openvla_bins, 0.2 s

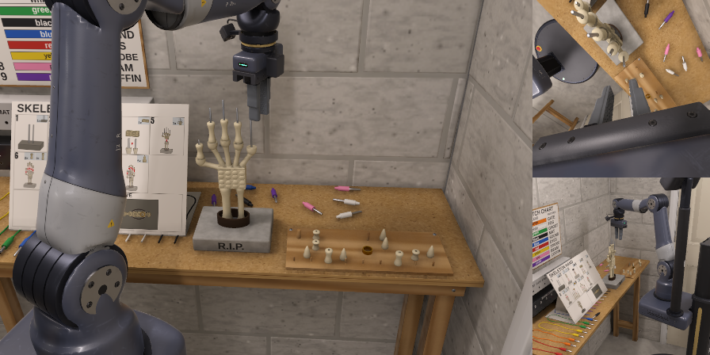R -14 -128 938, 0 86 51, 47 -45 76, 26. Base. Camera 674, -1 -87 -50

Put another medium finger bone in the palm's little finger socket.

156 151 123 127 124 126 60 128 128 128
